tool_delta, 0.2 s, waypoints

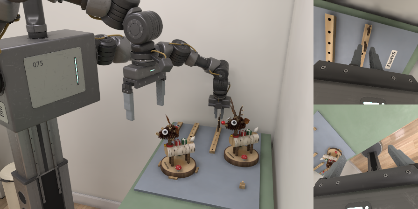R -34 309 723, 0 100 0, -63 0 -78, 110. L 327 688 1479, 6 98 19, 95 1 -32, 20. Base. Camera 1662, -1 38 92, 100 2 0

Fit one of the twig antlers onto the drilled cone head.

R500500500 L494501543499501499500 B500500500
